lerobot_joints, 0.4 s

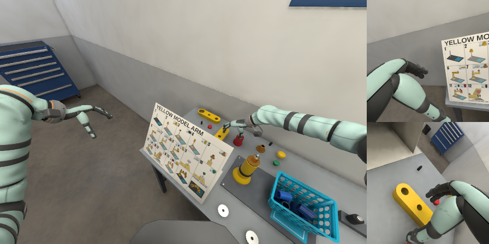R joints 71 63 -84 78 130 -43 -33, 557 -251 113, -1 1 -100, 56 83 0, 71, tips 13 -2 104, 20 81 105, 5 82 105. L joints 23 49 20 123 114 -121 75, 419 308 309, -3 -42 -91, -100 9 0, 81, tips 13 10 103, 18 -89 104, 3 -90 105. Torso joints 297. Base. Head 2 40. Camera 116 3 630, 72 2 -70, 3 -100 0
{"right_j1.pos": 70.7, "right_j2.pos": 63.0, "right_j3.pos": -83.6, "right_j4.pos": 78.1, "right_j5.pos": 130.2, "right_j6.pos": -42.9, "right_j7.pos": -32.5, "right_grip.pos": 88, "right_thumb_x.pos": 12.6, "right_thumb_y.pos": -2.3, "right_thumb_z.pos": 103.9, "right_index_x.pos": 19.9, "right_index_y.pos": 81.4, "right_index_z.pos": 105.0, "right_middle_x.pos": 5.1, "right_middle_y.pos": 81.7, "right_middle_z.pos": 105.2, "left_j1.pos": 22.9, "left_j2.pos": 49.4, "left_j3.pos": 20.2, "left_j4.pos": 122.5, "left_j5.pos": 114.4, "left_j6.pos": -120.9, "left_j7.pos": 75.2, "left_grip.pos": 100, "left_thumb_x.pos": 12.7, "left_thumb_y.pos": 10.4, "left_thumb_z.pos": 103.3, "left_index_x.pos": 17.8, "left_index_y.pos": -89.0, "left_index_z.pos": 104.3, "left_middle_x.pos": 3.4, "left_middle_y.pos": -89.5, "left_middle_z.pos": 105.2, "t1.pos": 297.3, "forward.pos": 0.0, "left.pos": 0.0, "turn_left.pos": 0.0, "pan.pos": 1.6, "tilt.pos": 40.1}

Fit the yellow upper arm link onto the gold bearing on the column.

{"right_j1.pos": 69.8, "right_j2.pos": 47.8, "right_j3.pos": -82.4, "right_j4.pos": 58.2, "right_j5.pos": 128.6, "right_j6.pos": -41.9, "right_j7.pos": -32.8, "right_grip.pos": 89, "right_thumb_x.pos": 12.6, "right_thumb_y.pos": -1.7, "right_thumb_z.pos": 103.8, "right_index_x.pos": 19.9, "right_index_y.pos": 81.6, "right_index_z.pos": 104.9, "right_middle_x.pos": 5.0, "right_middle_y.pos": 81.9, "right_middle_z.pos": 105.2, "left_j1.pos": 22.8, "left_j2.pos": 49.5, "left_j3.pos": 20.3, "left_j4.pos": 122.7, "left_j5.pos": 114.5, "left_j6.pos": -120.9, "left_j7.pos": 75.2, "left_grip.pos": 100, "left_thumb_x.pos": 12.7, "left_thumb_y.pos": 10.3, "left_thumb_z.pos": 103.3, "left_index_x.pos": 17.8, "left_index_y.pos": -89.0, "left_index_z.pos": 104.3, "left_middle_x.pos": 3.4, "left_middle_y.pos": -89.5, "left_middle_z.pos": 105.2, "t1.pos": 297.3, "forward.pos": 0.1, "left.pos": 0.1, "turn_left.pos": 0.0, "pan.pos": 1.6, "tilt.pos": 40.1}
